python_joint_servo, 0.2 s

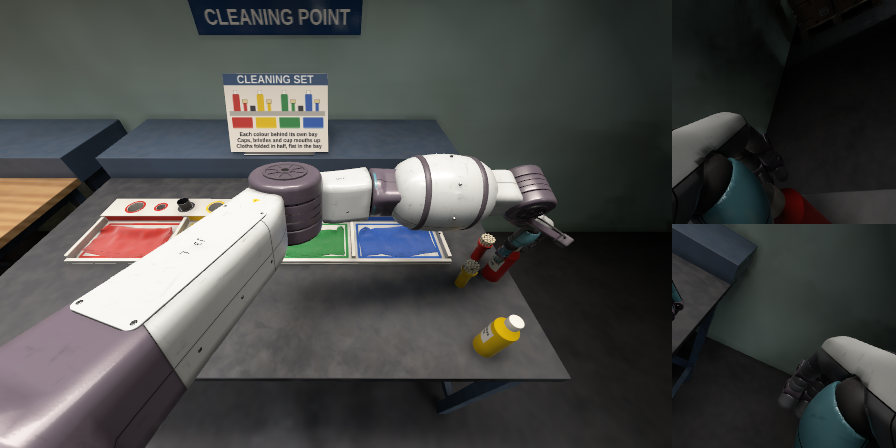R joints 135 118 -100 110 81 -64 4, 423 -747 259, 0 0 -100, 98 -20 0, 56, tips 22 20 153, 30 96 155, 6 96 154. L joints 100 -12 -91 76 59 -55 31, 597 -471 123, 0 0 -100, -46 89 0, 68, tips 21 -14 153, 30 -102 154, 6 -102 154. Torso joints 472. Base. Head 0 46. Camera 201 0 635, 70 0 -72, 0 -100 0
right.servo_j([2.350, 2.068, -1.750, 1.923, 1.419, -1.118, 0.066])
right.gripper.move(0.056)
right.move_thumb(0.022, 0.020, 0.153)
right.move_index(0.030, 0.096, 0.155)
right.move_middle(0.006, 0.096, 0.154)
left.servo_j([1.753, -0.202, -1.596, 1.322, 1.032, -0.962, 0.542])
left.gripper.move(0.068)
left.move_thumb(0.021, -0.014, 0.153)
left.move_index(0.030, -0.102, 0.154)
left.move_middle(0.006, -0.102, 0.154)
torso.move(0.472)
base.move(0.000, 0.000, 0.000)
head.move(-0.001, 0.799)

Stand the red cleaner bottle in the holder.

right.gripper.move(0.055)
right.move_index(0.030, 0.095, 0.155)
left.servo_j([1.747, -0.201, -1.603, 1.321, 1.022, -0.953, 0.535])
head.move(0.001, 0.799)
